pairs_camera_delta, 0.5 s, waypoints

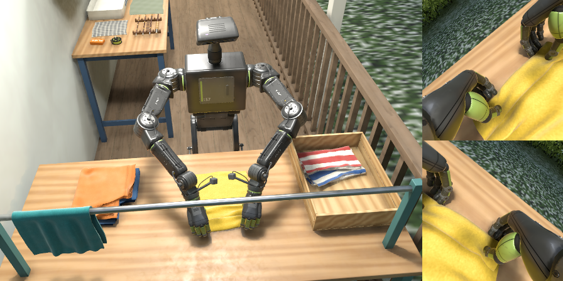R -23 355 1560, 16 67 73, 25 69 -68, 24, tips 15 27 124, 21 66 125, 4 67 125, -13 67 121, -28 69 109. L 135 333 1578, -12 68 73, 14 -71 69, 23, tips 15 -28 125, 21 -66 125, 4 -66 125, -12 -67 121, -27 -69 109. Base. Camera 2119, -3 -75 -66

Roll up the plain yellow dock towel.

R: position x=+0 y=-1 z=-5 rotation rx=+1.3 ry=-0.4 rz=+0.4 grip=-24 thumb thumb_x=+2 thumb_y=+23 thumb_z=-7 index index_x=+0 index_y=-13 index_z=-3 middle middle_x=+0 middle_y=-7 middle_z=-2 ring ring_x=+0 ring_y=-7 ring_z=+0 little little_x=+0 little_y=-7 little_z=+0 | L: position x=+0 y=-2 z=-5 rotation rx=+1.3 ry=+0.0 rz=+0.0 grip=-23 thumb thumb_x=+2 thumb_y=-23 thumb_z=-8 index index_x=+0 index_y=+11 index_z=-3 middle middle_x=+0 middle_y=+7 middle_z=-2 ring ring_x=+0 ring_y=+6 ring_z=+0 little little_x=+0 little_y=+7 little_z=+0 | base forward=+0 left=+0 turn_left=+0.0
